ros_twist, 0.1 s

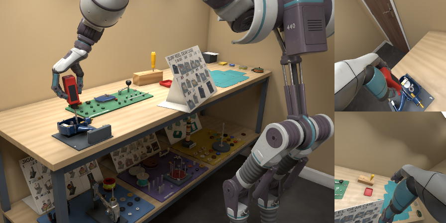R 597 68 567, 0 0 -100, 100 0 0, 119, tips 21 -14 152, 30 130 154, 6 130 155. L 273 808 197, 0 -12 -99, 16 -98 12, 36, tips 21 -29 153, 29 -85 154, 6 -86 154. Base. Camera -923 989 584, 83 -42 -37, -44 -90 3

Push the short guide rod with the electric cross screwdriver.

right_twist: {linear: {x: 0.000, y: 0.000, z: 0.000}, angular: {x: 0.00, y: 0.00, z: 0.00}}
right_gripper: {position: 0.119}
right_thumb: {thumb_x: 0.000, thumb_y: 0.000, thumb_z: 0.000}
right_index: {index_x: 0.000, index_y: 0.000, index_z: 0.000}
right_middle: {middle_x: 0.000, middle_y: 0.000, middle_z: 0.000}
left_twist: {linear: {x: 0.003, y: -0.004, z: -0.018}, angular: {x: 0.00, y: 0.00, z: 0.00}}
left_gripper: {position: 0.021}
left_thumb: {thumb_x: 0.000, thumb_y: 0.000, thumb_z: 0.000}
left_index: {index_x: 0.000, index_y: 0.000, index_z: 0.000}
left_middle: {middle_x: 0.000, middle_y: 0.000, middle_z: 0.000}
cmd_vel: {linear: {x: 0.000, y: 0.000}, angular: {z: 0.00}}
